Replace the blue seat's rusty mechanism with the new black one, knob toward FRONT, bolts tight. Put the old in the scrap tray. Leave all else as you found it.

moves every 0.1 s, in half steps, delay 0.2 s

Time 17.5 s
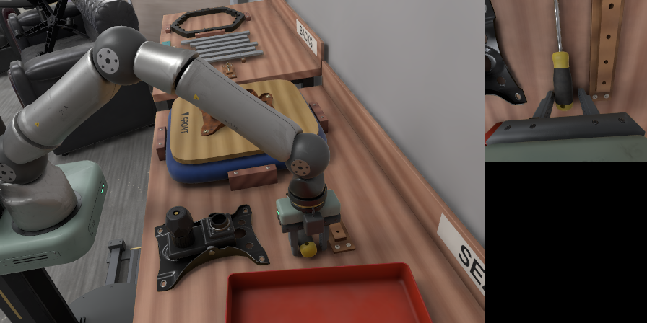C536 R517656384501600500599499516048e442557414

R496494499502504484500
R498498498502502488500
hold
hold
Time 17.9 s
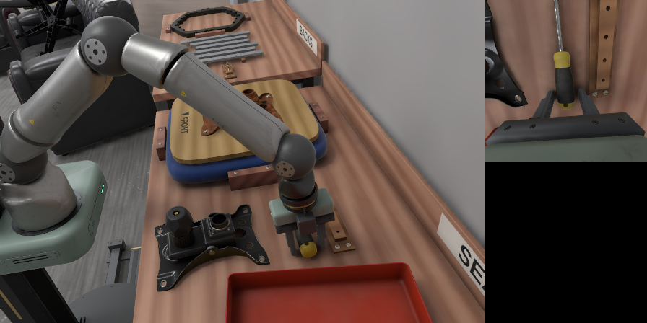C536 R516655384511599501598489513048e438551413

hold
R500500500500500500460
R500500500500500500460
R500500500500500500460
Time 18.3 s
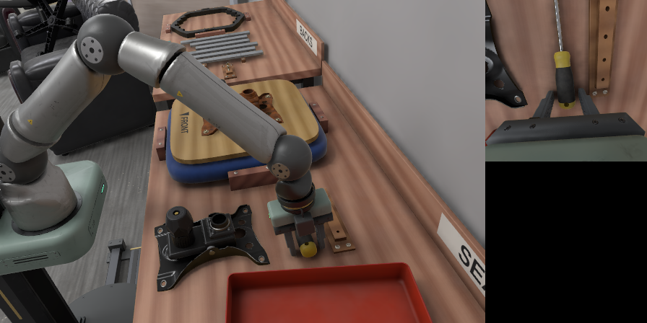C536 R516655383512599501598488513032e437551413

R500500500500500500490
R500500500500500500490
R500500500500500500490
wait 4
R500482500494500513500
R498460498485500522500
R500444498474500514500
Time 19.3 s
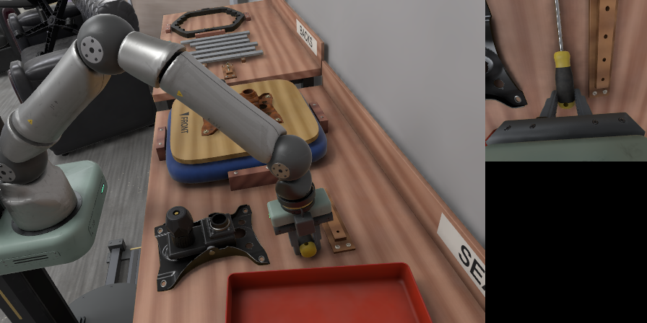C536 R516655383511599501599489513032e438552414

R499434496466500501500
R501428496457500494500
R501426496448500493500
R501420496444500492500
